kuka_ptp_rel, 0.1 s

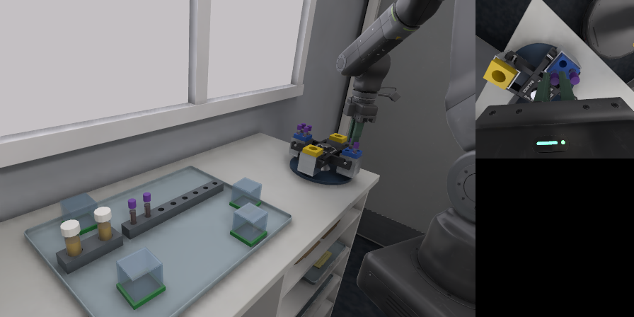R joints 10 37 92 0 52 -79, 509 -149 952, 0 0 -100, -93 36 0, 14. Torso joints 484. Base. Camera -130 561 1264, 81 -41 -42, -41 -91 8

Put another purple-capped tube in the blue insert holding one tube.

GRIP(29.1)
